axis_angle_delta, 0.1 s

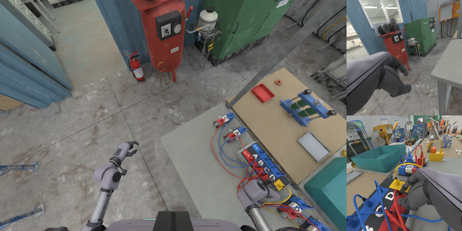R 91 -583 88, 43 -54 -73, -80 -61 -3, 4, tips 15 32 124, 21 58 125, 5 44 74, -11 40 66, -27 37 60. L 298 239 115, 23 -40 -89, -96 6 -28, 12, tips 15 -27 125, 22 -65 125, 5 -44 74, -11 -40 66, -27 -38 60. Base. Head 0 69. Camera 216 0 893, 36 0 -93, 0 -100 0

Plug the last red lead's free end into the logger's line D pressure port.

right position: -0.1 -0.2 0.0; rotation: 0.80 -0.60 0.00 2.5; gripper: 0.0; thumb: 0.4 3.4 -1.5; index: -0.3 -3.1 -1.7; middle: 0.0 0.0 -0.3; ring: 0.0 0.0 -0.3; little: 0.0 0.0 -0.3
left position: 0.0 0.0 0.0; thumb: 0.0 0.0 0.0; index: 0.0 0.1 0.0; middle: 0.0 0.0 0.0; ring: 0.0 0.0 0.0; little: 0.0 0.0 0.0
base: 0.0 0.0 0.0
